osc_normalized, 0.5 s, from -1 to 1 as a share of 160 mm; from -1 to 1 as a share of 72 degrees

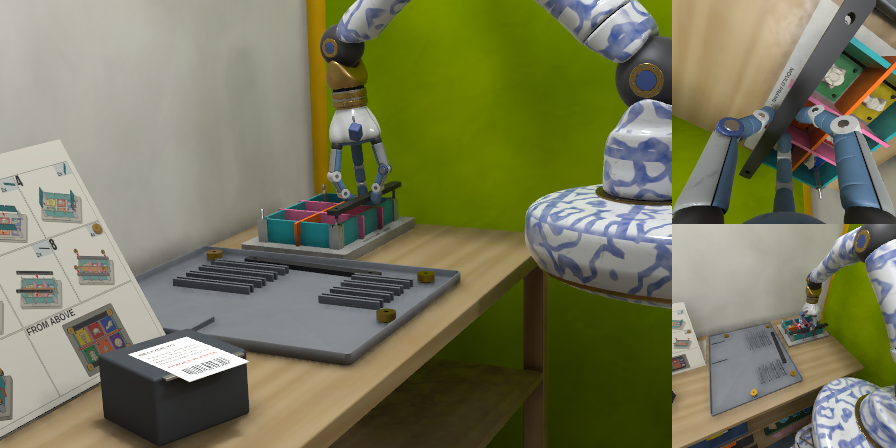R 549 -70 887, -12 1 -99, 99 -4 -12, 28, tips 0 -21 151, 20 11 147, -20 12 147. Base. Camera -255 1605 1286, 44 -86 -24, -89 -45 -4

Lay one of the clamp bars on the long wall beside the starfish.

[0.002, -0.003, -0.046, 0.000, 0.000, 0.000, 0.81, 0.000, 0.000, 0.000, 0.000, 0.000, 0.000, 0.000, 0.000, 0.000, 0.000, 0.000, 0.000]
